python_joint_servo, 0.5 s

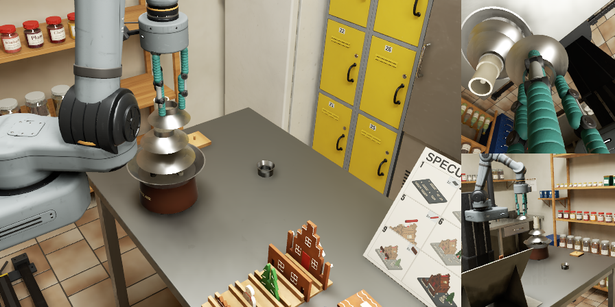R joints 37 -78 10 115 -17 64 19, 406 101 1231, -1 1 -100, 7 -100 -1, 44. Torso joints 977. Base. Camera -31 -774 1748, 47 68 -56, 82 -57 1
arm.servo_j([0.644, -1.357, 0.172, 2.012, -0.291, 1.122, 0.331])
arm.gripper.move(0.044)
torso.move(0.977)
base.move(0.000, 0.000, 0.000)

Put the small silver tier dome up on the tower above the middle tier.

arm.servo_j([0.427, -1.253, 0.305, 1.742, -0.347, 1.286, 0.392])
arm.gripper.move(0.034)
